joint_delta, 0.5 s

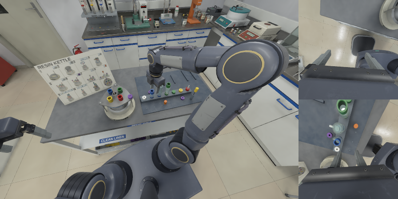R joints -25 12 -18 105 -17 67 91, 405 -210 186, 1 1 -100, -97 -23 -1, 42. L joints -22 -19 -20 105 -26 93 2, 271 340 286, 0 0 -100, 0 -100 0, 110. Torso joints 485. Base. Head -22 55. Camera 38 -27 658, 53 -22 -82, -37 -93 0

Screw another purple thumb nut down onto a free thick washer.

R579470489511487492195500 B500500500
